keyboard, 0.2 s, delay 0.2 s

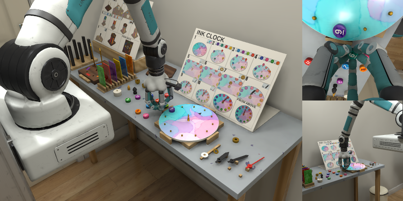R -18 670 972, 0 100 0, -100 0 4, 18, tips 0 -17 146, 16 -5 146, 10 14 146, -10 14 146, -16 -5 146. Base. Camera 721, -4 55 83, 100 7 0

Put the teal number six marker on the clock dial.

> d13 r1 s42 q5 x15
